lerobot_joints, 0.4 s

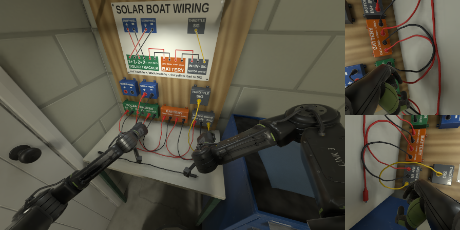R joints 94 32 -120 129 28 -106 65, 442 -211 115, 25 -74 -62, 95 32 0, 11, tips 17 29 107, 17 65 108, 6 43 74, -10 40 66, -21 39 59. L joints 35 33 -47 108 3 -66 -15, 576 193 75, 58 55 -59, -66 75 6, 11, tips 18 -29 106, 17 -65 108, 6 -43 74, -10 -40 66, -21 -39 59. Torso joints 404. Base. Head -2 39. Camera 109 -3 584, 77 -3 -63, -3 -100 0
{"right_j1.pos": 94.2, "right_j2.pos": 32.4, "right_j3.pos": -120.2, "right_j4.pos": 128.9, "right_j5.pos": 27.7, "right_j6.pos": -105.6, "right_j7.pos": 65.5, "right_grip.pos": 11, "right_thumb_x.pos": 17.3, "right_thumb_y.pos": 28.7, "right_thumb_z.pos": 106.7, "right_index_x.pos": 17.4, "right_index_y.pos": 65.2, "right_index_z.pos": 108.0, "right_middle_x.pos": 6.2, "right_middle_y.pos": 43.3, "right_middle_z.pos": 73.9, "right_ring_x.pos": -9.6, "right_ring_y.pos": 40.0, "right_ring_z.pos": 66.0, "right_little_x.pos": -21.4, "right_little_y.pos": 39.4, "right_little_z.pos": 59.2, "left_j1.pos": 34.8, "left_j2.pos": 33.4, "left_j3.pos": -47.0, "left_j4.pos": 107.5, "left_j5.pos": 2.6, "left_j6.pos": -66.3, "left_j7.pos": -15.0, "left_grip.pos": 11, "left_thumb_x.pos": 17.6, "left_thumb_y.pos": -28.6, "left_thumb_z.pos": 106.4, "left_index_x.pos": 17.5, "left_index_y.pos": -65.0, "left_index_z.pos": 108.2, "left_middle_x.pos": 6.3, "left_middle_y.pos": -43.4, "left_middle_z.pos": 73.9, "left_ring_x.pos": -10.0, "left_ring_y.pos": -40.0, "left_ring_z.pos": 66.3, "left_little_x.pos": -21.3, "left_little_y.pos": -38.6, "left_little_z.pos": 59.4, "t1.pos": 404.0, "forward.pos": 0.0, "left.pos": 0.0, "turn_left.pos": 0.0, "pan.pos": -1.9, "tilt.pos": 39.1}

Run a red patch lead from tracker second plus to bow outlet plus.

{"right_j1.pos": 86.3, "right_j2.pos": 23.1, "right_j3.pos": -118.6, "right_j4.pos": 116.1, "right_j5.pos": 37.2, "right_j6.pos": -114.3, "right_j7.pos": 78.4, "right_grip.pos": 11, "right_thumb_x.pos": 17.1, "right_thumb_y.pos": 28.2, "right_thumb_z.pos": 106.8, "right_index_x.pos": 17.2, "right_index_y.pos": 64.8, "right_index_z.pos": 107.9, "right_middle_x.pos": 6.1, "right_middle_y.pos": 43.9, "right_middle_z.pos": 73.4, "right_ring_x.pos": -9.7, "right_ring_y.pos": 40.8, "right_ring_z.pos": 65.4, "right_little_x.pos": -21.2, "right_little_y.pos": 39.4, "right_little_z.pos": 58.9, "left_j1.pos": 29.6, "left_j2.pos": 35.5, "left_j3.pos": -41.1, "left_j4.pos": 105.6, "left_j5.pos": -4.4, "left_j6.pos": -70.2, "left_j7.pos": -4.7, "left_grip.pos": 11, "left_thumb_x.pos": 17.5, "left_thumb_y.pos": -28.6, "left_thumb_z.pos": 106.4, "left_index_x.pos": 17.5, "left_index_y.pos": -64.6, "left_index_z.pos": 108.2, "left_middle_x.pos": 6.2, "left_middle_y.pos": -43.5, "left_middle_z.pos": 74.1, "left_ring_x.pos": -10.1, "left_ring_y.pos": -40.3, "left_ring_z.pos": 65.6, "left_little_x.pos": -20.8, "left_little_y.pos": -38.7, "left_little_z.pos": 59.2, "t1.pos": 406.2, "forward.pos": 0.0, "left.pos": 0.0, "turn_left.pos": 0.0, "pan.pos": -1.9, "tilt.pos": 39.0}
